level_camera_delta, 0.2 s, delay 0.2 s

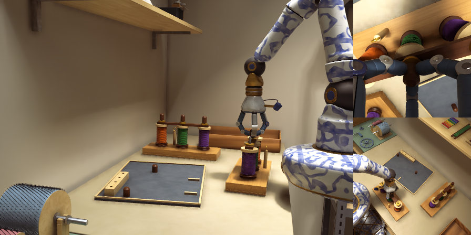R 282 249 1275, 2 100 -1, -92 1 -39, 15, tips 0 -16 131, 14 7 131, -13 8 131. Base. Camera 1189, 0 14 99, 100 -2 0

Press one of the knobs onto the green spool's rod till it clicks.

R500494500500500500485t500512493i483492487m516491488 B500500500
